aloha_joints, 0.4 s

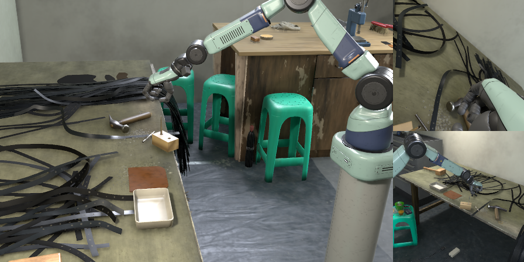R joints 45 48 19 76 -16 13 -6, 651 -372 146, 11 -11 -99, 94 -31 14, 5, tips 17 33 106, 18 62 108, 7 44 74, -10 41 66, -21 39 60. Camera 1002 1201 767, -28 -87 -41, -96 29 3
[0.788, 0.837, 0.334, 1.334, -0.278, 0.227, -0.112, 0.05, 0.017, 0.033, 0.106, 0.018, 0.062, 0.108, 0.007, 0.044, 0.074, -0.010, 0.041, 0.066, -0.021, 0.039, 0.060]

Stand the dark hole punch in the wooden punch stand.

[1.011, 0.970, 0.598, 1.195, -0.120, 0.383, -0.157, 0.05, 0.017, 0.033, 0.106, 0.018, 0.062, 0.108, 0.007, 0.044, 0.074, -0.010, 0.041, 0.065, -0.021, 0.039, 0.060]
